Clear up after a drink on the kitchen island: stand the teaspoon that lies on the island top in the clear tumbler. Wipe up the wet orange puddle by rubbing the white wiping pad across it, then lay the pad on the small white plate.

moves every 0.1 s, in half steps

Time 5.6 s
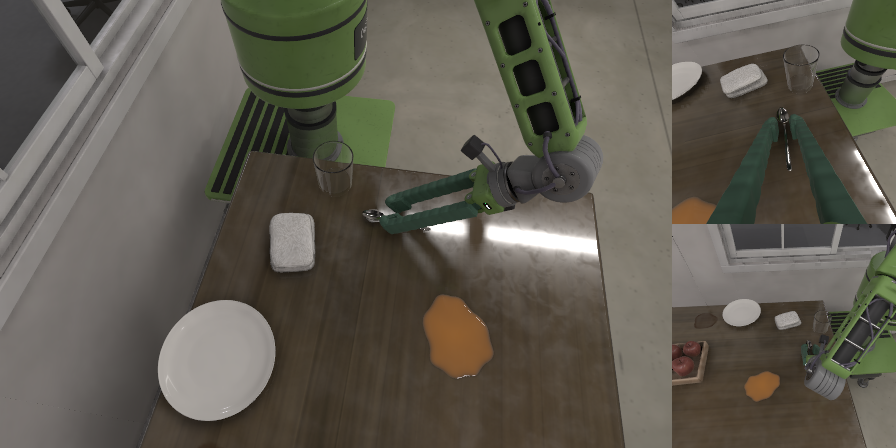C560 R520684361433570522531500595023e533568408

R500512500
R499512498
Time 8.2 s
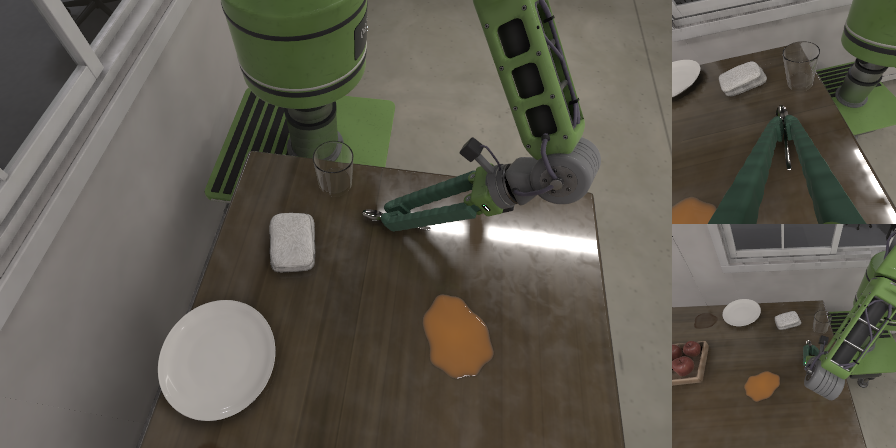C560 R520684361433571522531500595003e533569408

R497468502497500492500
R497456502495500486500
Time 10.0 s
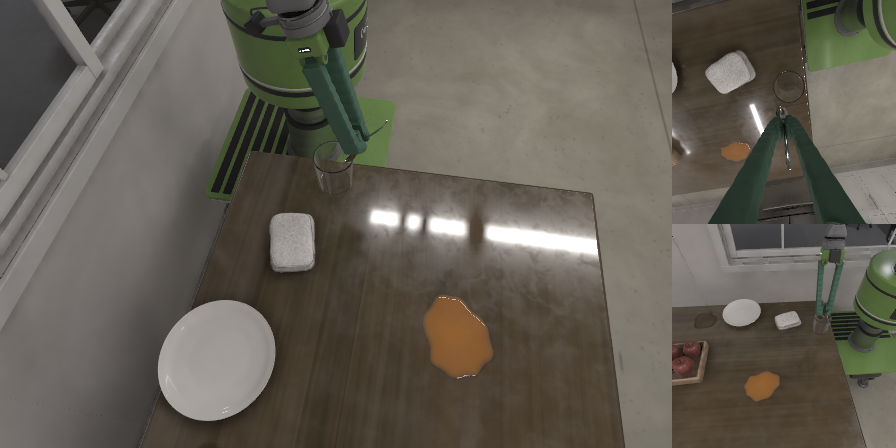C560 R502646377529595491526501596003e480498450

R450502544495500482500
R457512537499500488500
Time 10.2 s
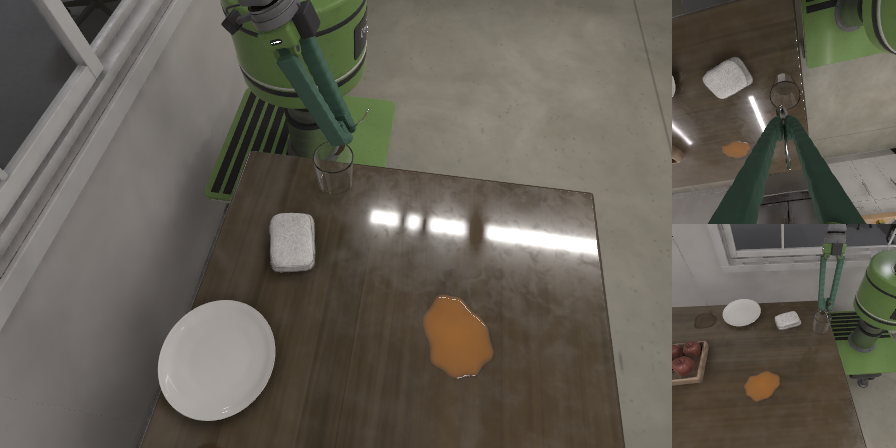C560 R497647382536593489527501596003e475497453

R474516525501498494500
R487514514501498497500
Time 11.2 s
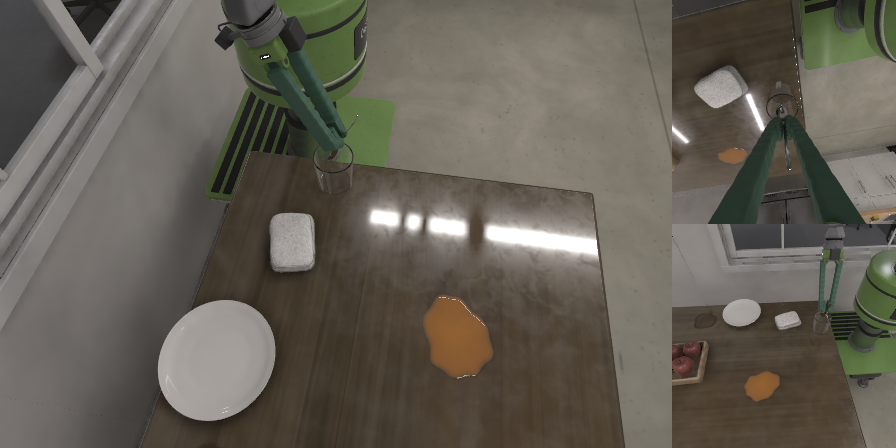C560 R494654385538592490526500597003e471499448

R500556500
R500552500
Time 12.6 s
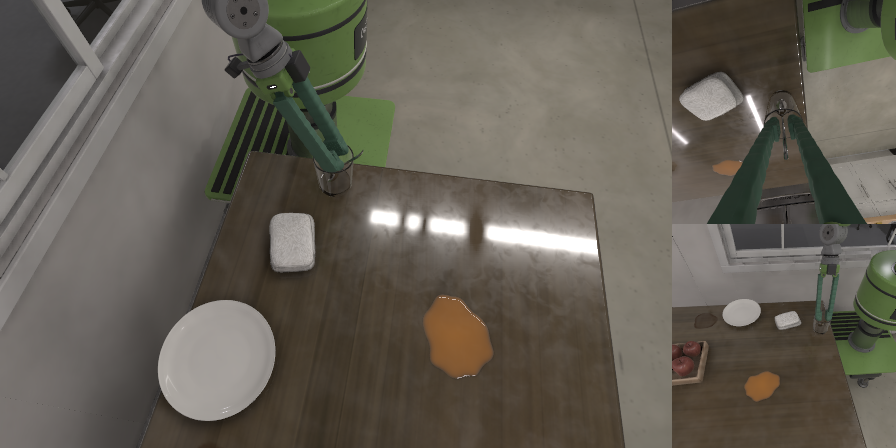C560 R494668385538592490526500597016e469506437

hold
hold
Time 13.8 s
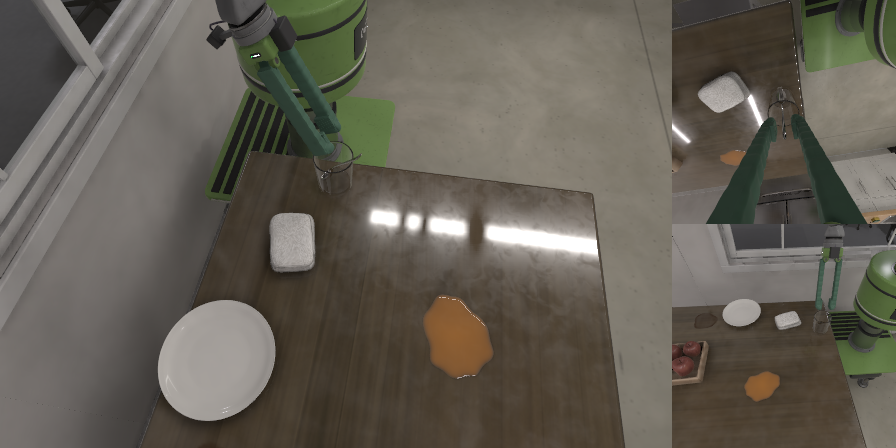C560 R490654386538592489526500597030e470499449

hold
hold
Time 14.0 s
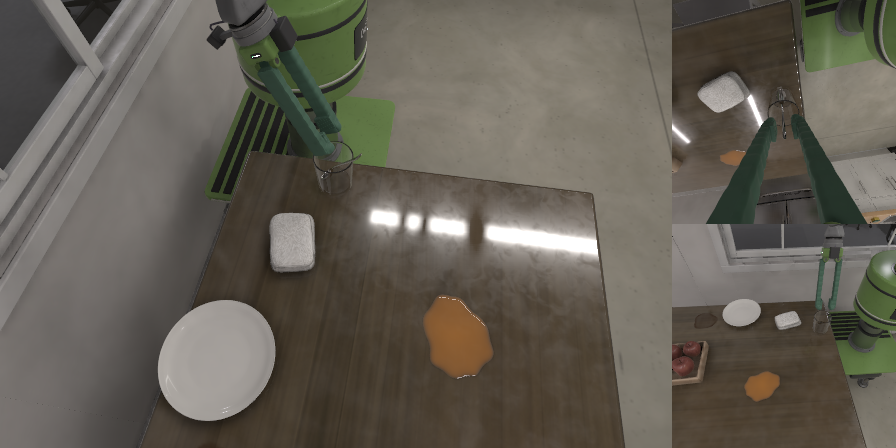C560 R490654385538592490526500597030e470499449

R493498490500504500503
R487494477501508502512
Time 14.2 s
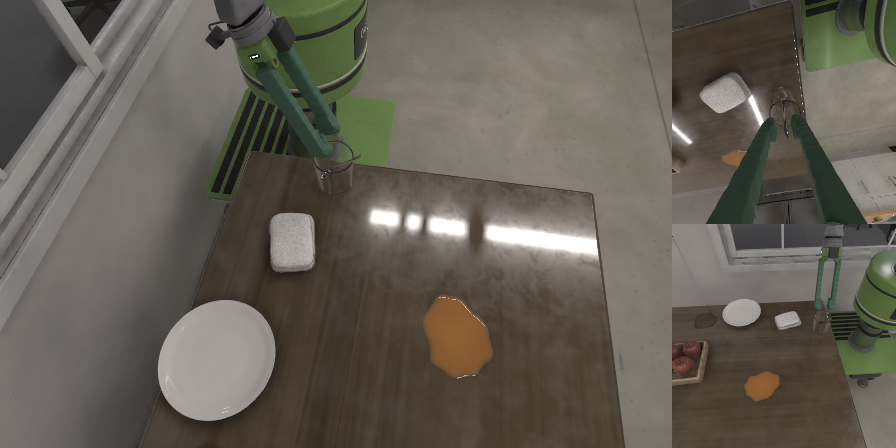C560 R489654384537592489528500596030e470499449

R481490462501514502500
R476490448501522502523
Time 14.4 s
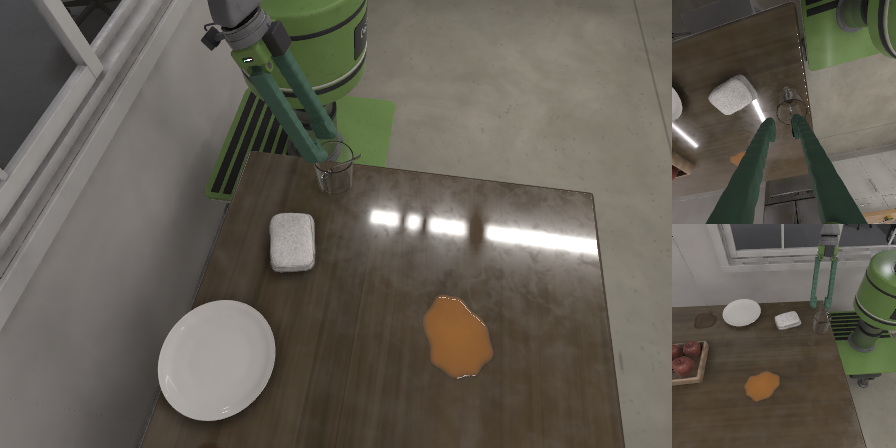C560 R487653379536592487534500594038e469500448

R471494444501530502500
R473500446501534504520
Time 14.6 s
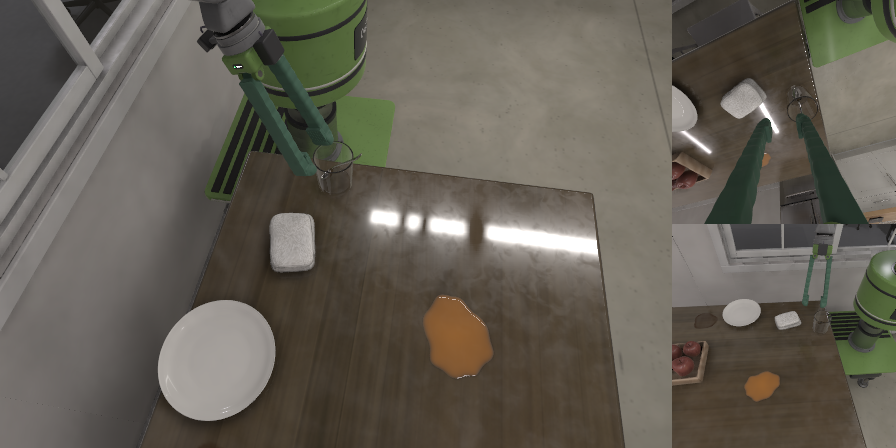C560 R484652373534593484545499589055e469500446

R477510455501536504500
R482518464502538503512
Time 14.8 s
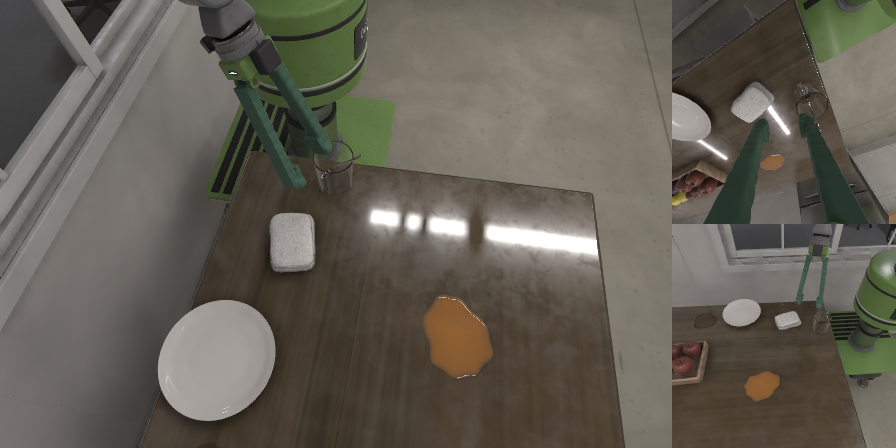C560 R482654369530593481557499582063e469501445

R482520466501538504500
R482518466501538504515
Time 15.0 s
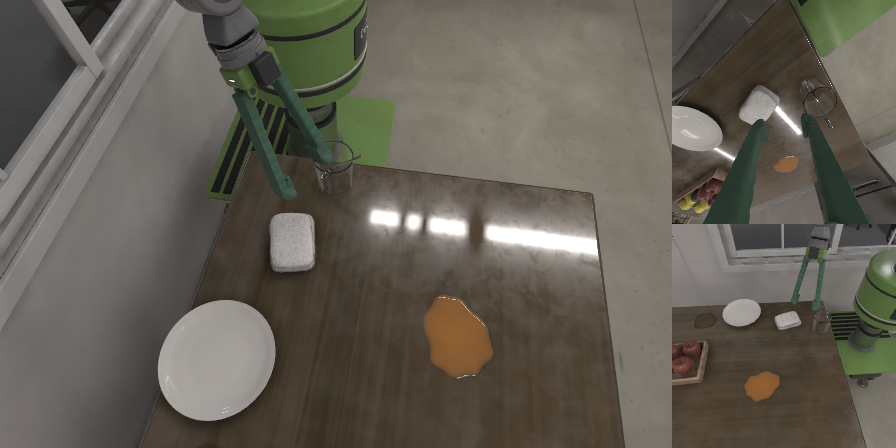C560 R480656365526594477568499573073e469502443

R484518470499538503500
R483520468501536502515
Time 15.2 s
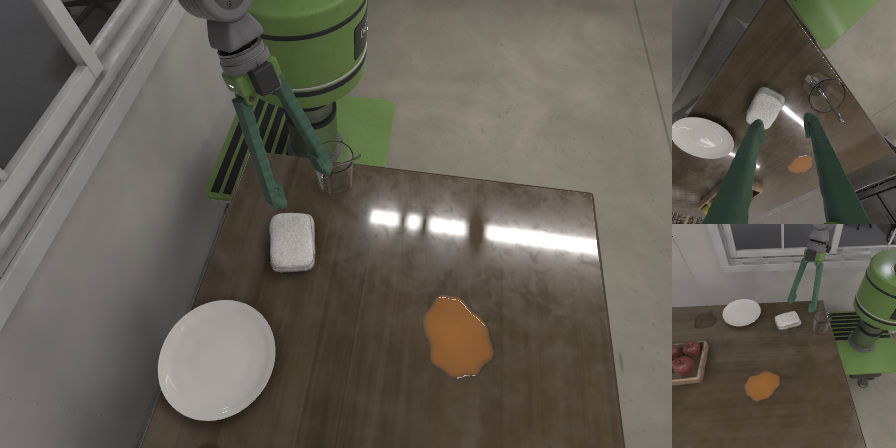C560 R478658362522594474578499563082e470503441

R483522468502536503500
R483520468502538503515
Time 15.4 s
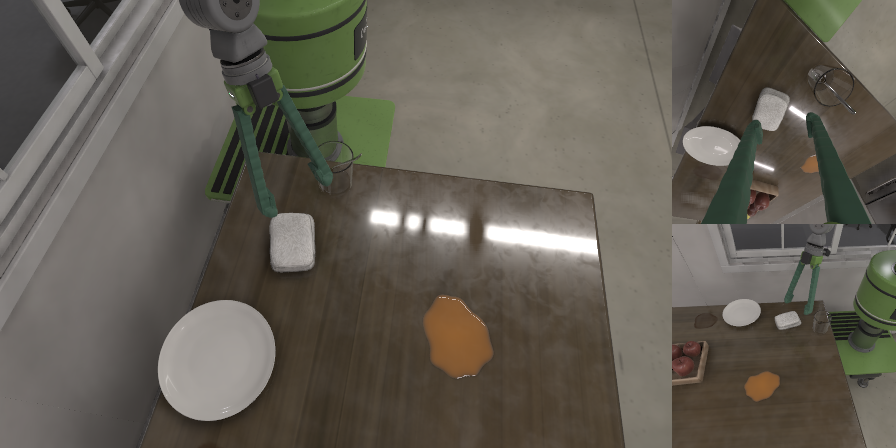C560 R476660358517595473586499552092e470505439

R484520470502538503500
R484520470502536503513
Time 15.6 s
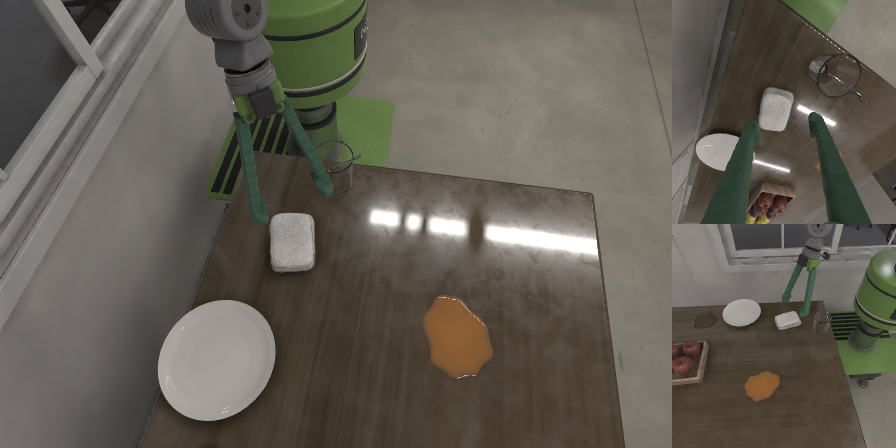C560 R474663355512595472592500539102e471506436

R485526471503536501500
R486530473503538501507
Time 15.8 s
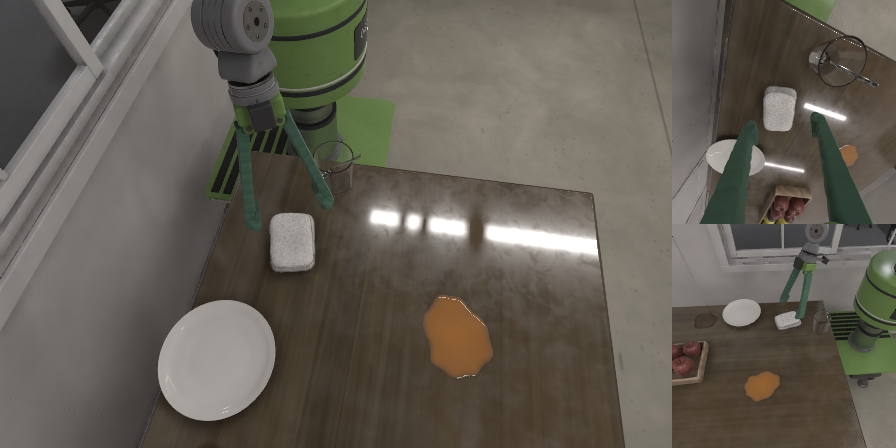C560 R473666352508596472597499526109e472508433

R489538481501534502500
R493542486501528502500
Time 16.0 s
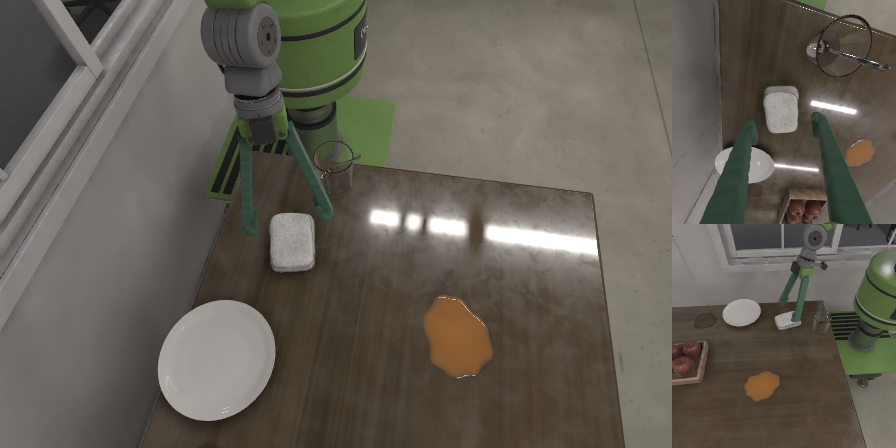C560 R472670350504596472599500514111e473511429

R495538493501520502500
R497528499501512502500
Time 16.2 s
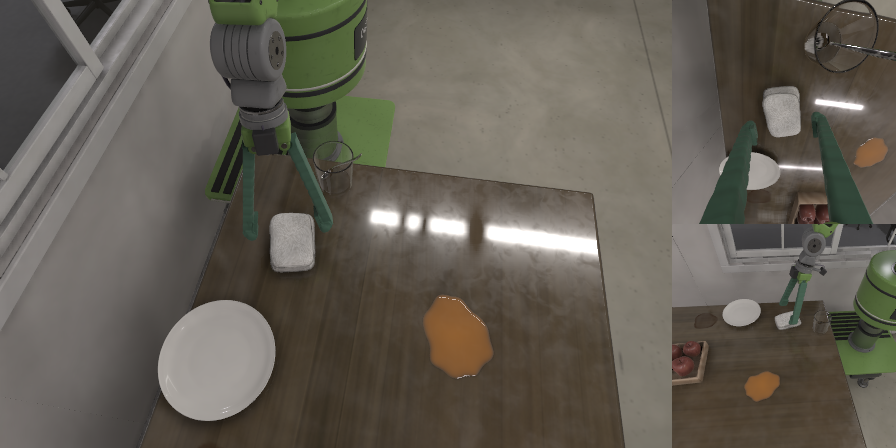C560 R471674349502596473600500508111e473514426

R500514500
hold
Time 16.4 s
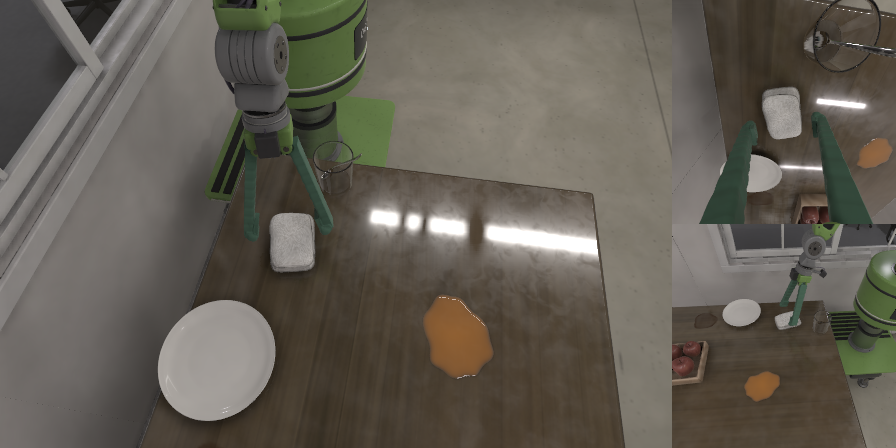C560 R471675349502596473600500506111e474515425

hold
hold
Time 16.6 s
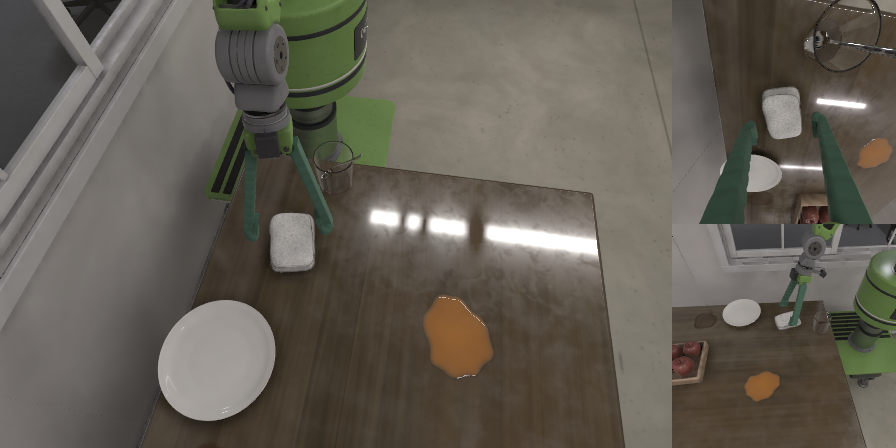C560 R471675349502596473600500507111e474515425

R498510501500502500497
R498522501
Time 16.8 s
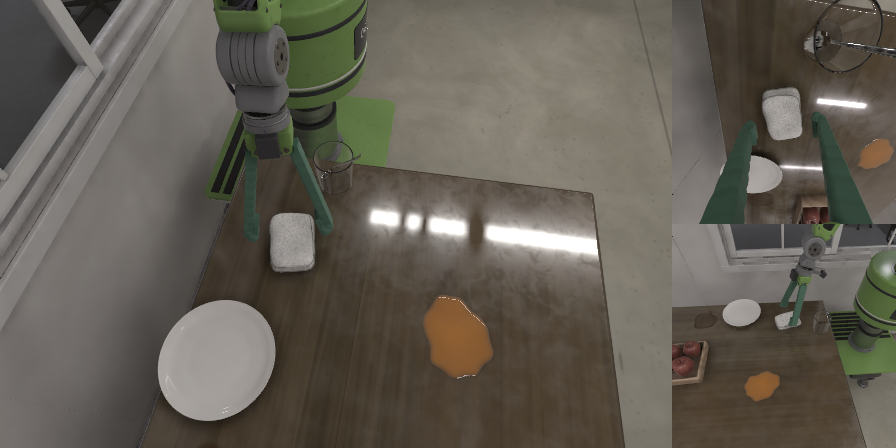C560 R471676349501596473600500506111e474515424

R500536500
R500542500
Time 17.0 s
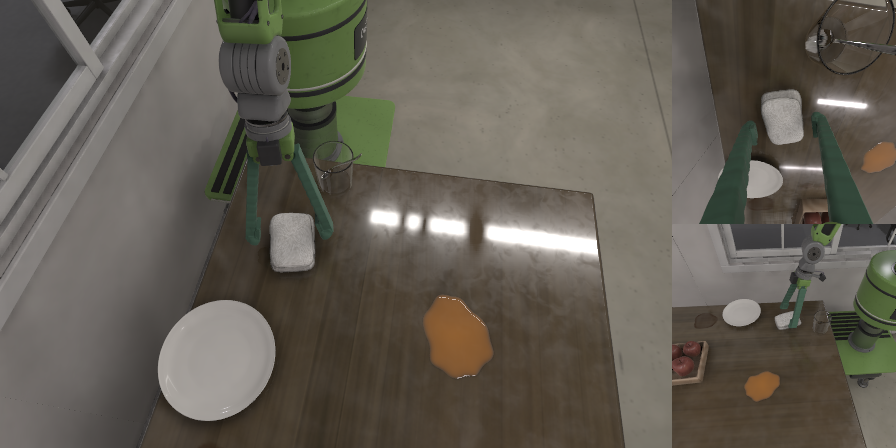C560 R471681349501596473600500506110e473517422

R500534500
R498522501500500500460
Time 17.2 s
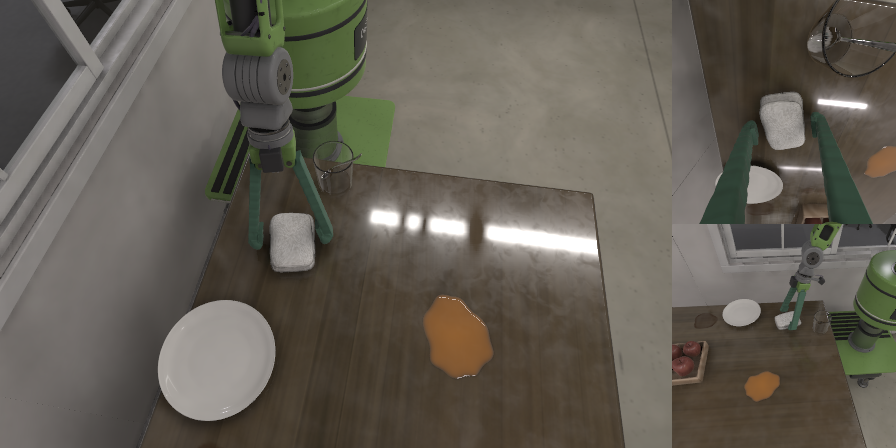C560 R471684349501596473600500506107e473520419

R498510501500500500460
R500504500498500501460
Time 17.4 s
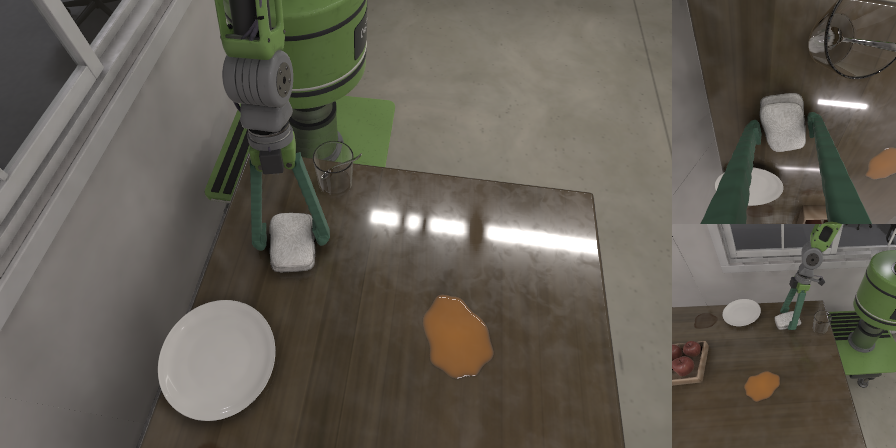C560 R471685349501596473600500506092e473521418

R502500499498500501460
R500500500500500500462
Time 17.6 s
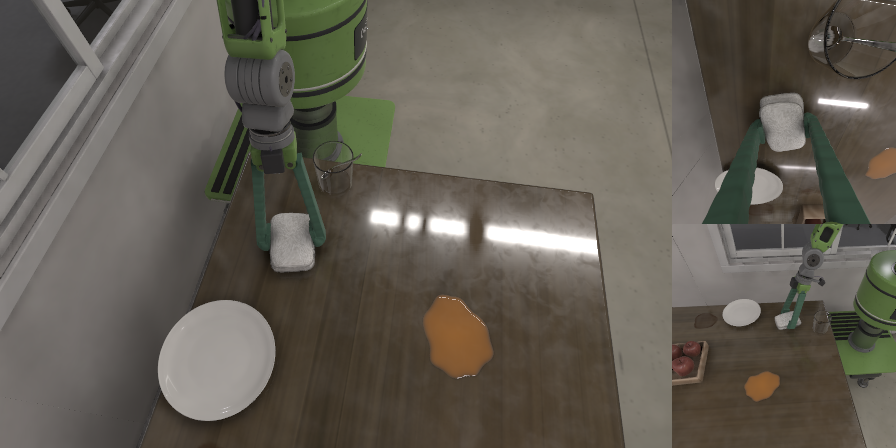C560 R471685349501596472600501506075e473521418

hold
hold
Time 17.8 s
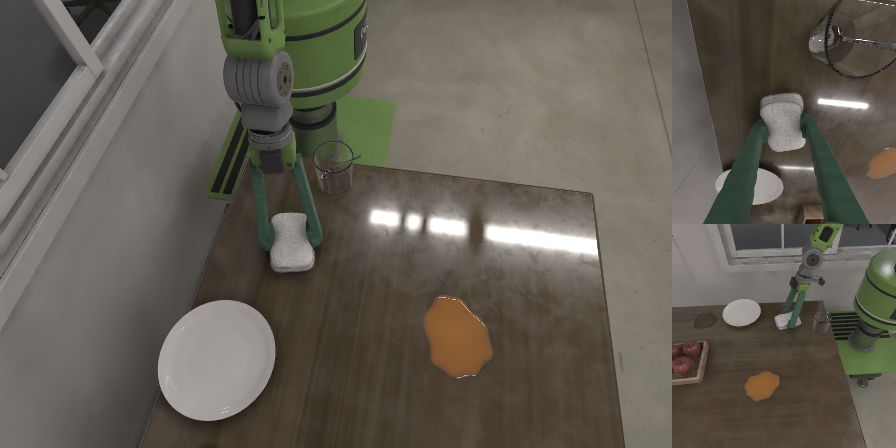C560 R471685349501596473600500506063e473521418

hold
hold
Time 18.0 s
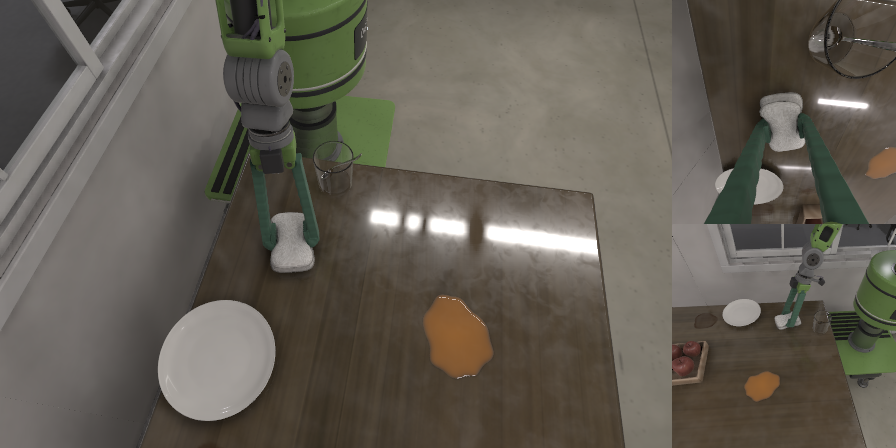C560 R471685349501596473600500506054e473521418

hold
hold
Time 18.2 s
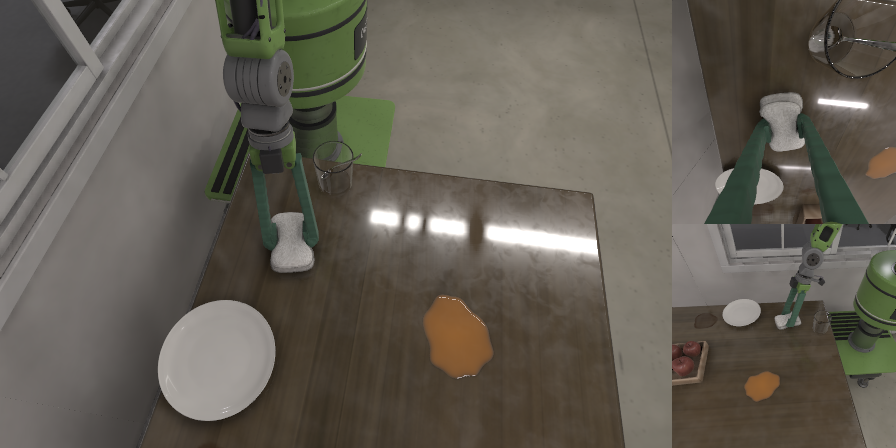C560 R471685349501596473600500506052e473521419

R502492499
R503480498
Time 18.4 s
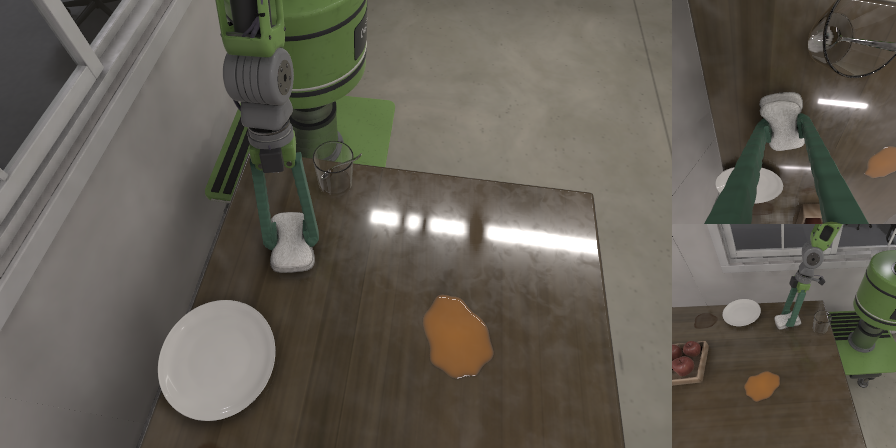C560 R471683349501596473600500506052e473520419

R514468488
R525462476
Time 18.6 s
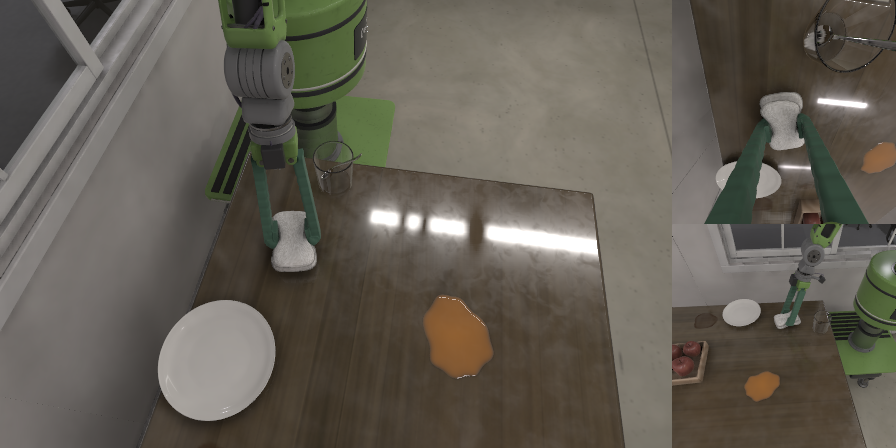C560 R473679347501596472600500506052e474519421

R545470457
R562482442
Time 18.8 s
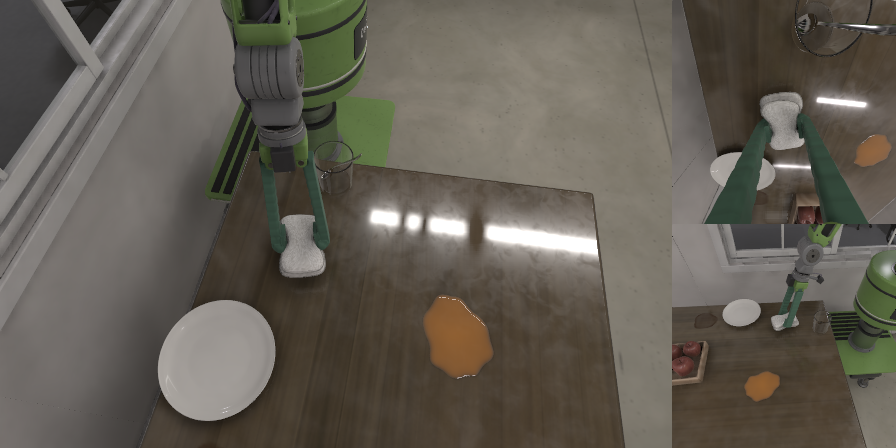C560 R478677342501596473600501506051e477518421

R576492431
R581496424499500498500
